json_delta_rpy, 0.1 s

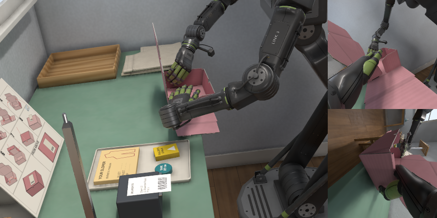R 459 -125 815, 70 9 -71, -12 99 0, 3, tips 14 42 121, 21 60 124, 4 60 124, -13 61 122, -28 63 109. L 406 146 804, -24 -52 -82, 5 84 -54, 29, tips 55 -104 74, 27 -144 97, 4 -153 102, -17 -145 98, -40 -123 85. Base. Camera 416 1632 1598, 5 -89 -46, -99 1 -14

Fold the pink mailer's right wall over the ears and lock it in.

{"right": {"position": {"x": -0.8, "y": -0.4, "z": 0.4}, "grip": 0.00, "middle": {"middle_x": -0.2, "middle_y": -1.3, "middle_z": -0.6}, "ring": {"ring_x": 0.0, "ring_y": -1.8, "ring_z": 0.0}, "little": {"little_x": 0.0, "little_y": -1.5, "little_z": 0.0}}, "left": {"position": {"x": -0.1, "y": 0.5, "z": 0.0}}}
